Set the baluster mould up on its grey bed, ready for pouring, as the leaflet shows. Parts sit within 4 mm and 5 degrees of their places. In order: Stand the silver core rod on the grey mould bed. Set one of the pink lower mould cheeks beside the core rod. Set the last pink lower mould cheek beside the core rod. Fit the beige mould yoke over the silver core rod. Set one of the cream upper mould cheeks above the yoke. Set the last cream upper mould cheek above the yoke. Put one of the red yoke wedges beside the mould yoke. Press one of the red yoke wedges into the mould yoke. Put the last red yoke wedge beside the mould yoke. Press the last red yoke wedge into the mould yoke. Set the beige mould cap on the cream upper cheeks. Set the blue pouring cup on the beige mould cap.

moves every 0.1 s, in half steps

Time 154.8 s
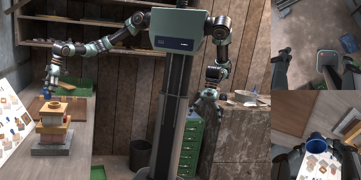C515 R390592545477595480566500425051t500466645i512534647m488534646e445537626 L599600522488595473408500539126t500575645i512426647m488426647e645552607

R546450400500476500500
R546450402500476500500
R547448401500474500500
R549448403500474500500
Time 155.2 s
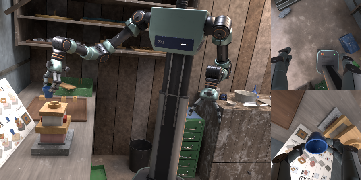C515 R399582525482595477579500438051t500466645i512534647m488534646e450543607 L599601522488595473408500539126t500575645i512426647m488426647e645552607

R548450405500476500500
R551452405500476500500
R553456407500476500500
R553468410499476501500
